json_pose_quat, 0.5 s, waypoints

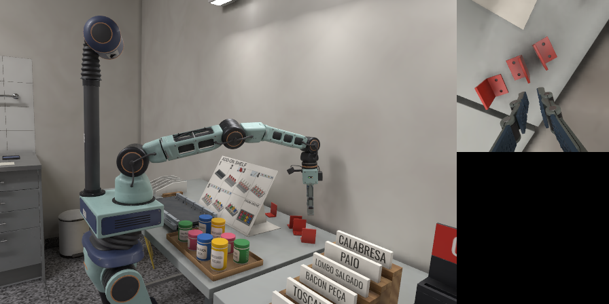R 707 -251 967, 9 -6 -99, 73 68 2, 20. Base. Camera -341 -1060 1382, 59 80 -14, 81 -59 5
{"arm": {"position": [0.707, -0.251, 0.967], "rotation": [0.051, 0.401, 0.915, -0.011], "gripper": 0.020}, "base": [0.000, 0.000, 0.000]}

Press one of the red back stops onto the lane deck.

{"arm": {"position": [0.680, -0.227, 0.925], "rotation": [0.006, 0.356, 0.934, -0.003]}}
